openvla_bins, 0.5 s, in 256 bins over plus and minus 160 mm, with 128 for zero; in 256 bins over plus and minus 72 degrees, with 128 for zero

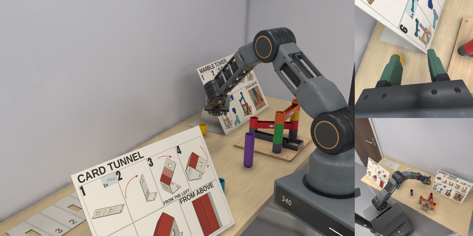R 161 -33 1764, 13 33 94, 99 6 -16, 49. Base. Camera 765, 0 -93 -38

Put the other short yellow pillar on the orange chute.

84 157 152 129 122 125 134 128 128 128
